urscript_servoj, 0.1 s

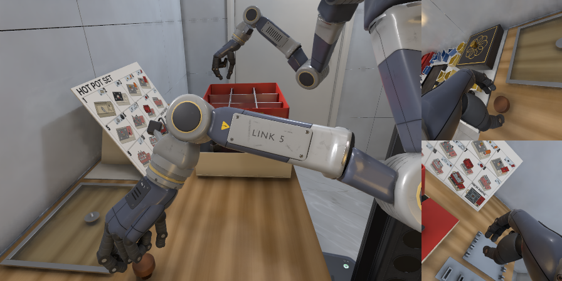R joints 64 31 -39 104 41 -94 -23, 463 -347 192, 0 0 -100, 96 26 0, 14, tips 15 32 125, 24 61 126, 6 61 125, -10 40 66, -22 39 60. L joints 97 28 -94 102 -1 -76 55, 424 402 60, 0 0 -100, -64 -77 0, 52, tips 15 -13 125, 24 -80 126, 6 -80 125, -10 -40 66, -21 -39 59. Torso joints 650. Base. Camera 209 648 399, 28 -86 -43, -96 -29 -5
servoj([1.1093, 0.5468, -0.6753, 1.8132, 0.7206, -1.6322, -0.4070]) # right
rq_move(217) # right
set_thumb([0.015, 0.032, 0.125]) # right
set_index([0.024, 0.061, 0.126]) # right
set_middle([0.006, 0.061, 0.125]) # right
set_ring([-0.010, 0.040, 0.066]) # right
set_little([-0.022, 0.039, 0.060]) # right
servoj([1.6849, 0.4923, -1.6467, 1.7788, -0.0170, -1.3247, 0.9517]) # left
rq_move(117) # left
set_thumb([0.015, -0.013, 0.125]) # left
set_index([0.024, -0.080, 0.126]) # left
set_middle([0.006, -0.080, 0.125]) # left
set_ring([-0.010, -0.040, 0.066]) # left
set_little([-0.021, -0.039, 0.059]) # left
set_torso([0.650])
set_base([0.000, 0.000, 0.0000])

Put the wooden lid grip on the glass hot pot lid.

rq_move(216) # right
set_thumb([0.015, 0.031, 0.125]) # right
set_index([0.024, 0.062, 0.126]) # right
servoj([1.7218, 0.4665, -1.6937, 1.7310, -0.0572, -1.2593, 0.9647]) # left
set_thumb([0.015, -0.014, 0.125]) # left
set_ring([-0.010, -0.040, 0.065]) # left
set_base([0.000, 0.000, 0.0002])
